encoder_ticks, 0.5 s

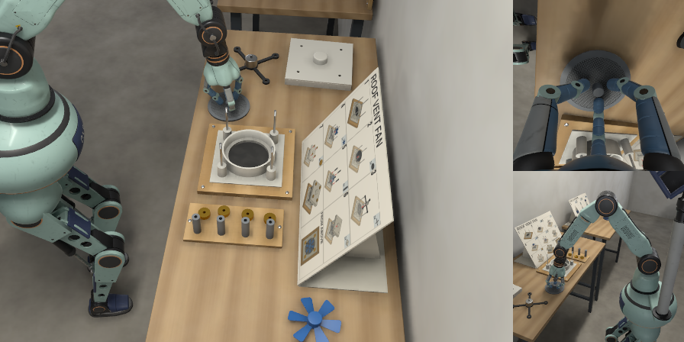R joints 2 31 112 1 22 23, 483 -15 23, 15 0 -99, 90 -42 14, 30, tips 0 -23 147, 20 12 147, -19 12 147. Torso joints 290. Base. Camera 302 -1131 1071, 15 62 -77, 98 -22 1
2067,2399,3320,2056,2297,2308,30,0,-23,147,20,12,147,-19,12,147,290,0,0,2048

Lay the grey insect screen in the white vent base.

2068,2398,3322,2056,2296,2307,19,0,-18,147,15,9,147,-14,9,147,290,0,0,2048
